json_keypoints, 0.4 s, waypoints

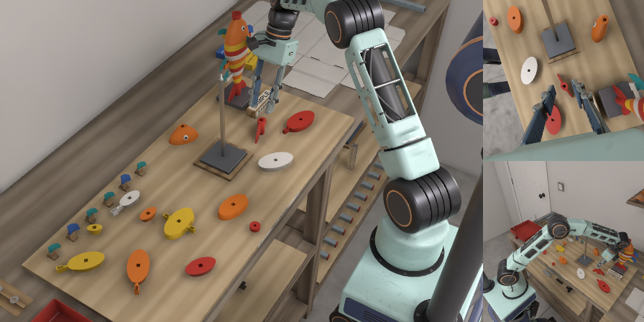R 526 -273 117, 3 33 -94, 99 -11 -1, 41. Base. Camera -76 821 1121, 37 -61 -70, -85 -52 0
{"arm": {"points": [522.1, -311.9, 230.5, 495.4, -269.1, 117.4, 556.1, -275.9, 117.0]}, "base": [0.0, 0.0, 0.000]}

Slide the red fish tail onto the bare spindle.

{"arm": {"points": [536.1, -317.7, 213.1, 497.3, -286.3, 99.7, 556.9, -273.1, 99.4]}, "base": [-0.1, 0.1, 0.000]}
